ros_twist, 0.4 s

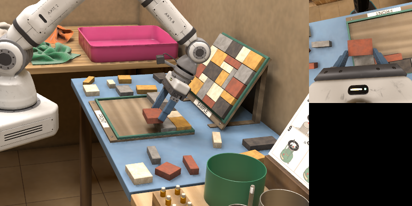R 372 -345 72, -42 24 -87, 50 87 0, 76. Camera -619 -1353 661, 64 67 -37, 73 -68 5

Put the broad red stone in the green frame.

twist: {linear: {x: -0.012, y: 0.027, z: -0.012}, angular: {x: 0.00, y: -0.01, z: 0.20}}
gripper: {position: 0.067}
